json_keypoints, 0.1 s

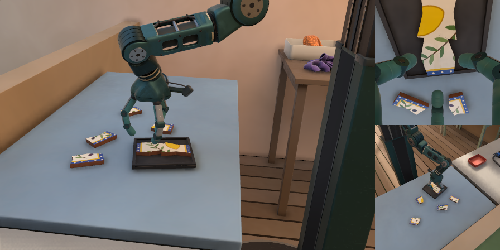R 412 70 66, 6 2 -100, 42 91 4, 65, tips 0 -41 153, 35 20 152, -36 21 152. Base. Camera 229 915 452, 9 -92 -39, -99 -11 3
{"arm": {"points": [405.5, 68.2, 186.0, 394.4, 31.8, 64.5, 430.2, 108.9, 67.9], "thumb": [0.0, -40.6, 152.5], "index": [35.3, 20.4, 152.3], "middle": [-35.6, 20.6, 152.3]}, "base": [0.0, 0.0, 0.000]}

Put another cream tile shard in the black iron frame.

{"arm": {"points": [412.8, 63.5, 192.9, 402.7, 27.2, 71.3, 438.4, 104.1, 75.0], "thumb": [0.0, -40.5, 152.5], "index": [34.9, 20.6, 152.3], "middle": [-35.5, 20.1, 152.3]}}
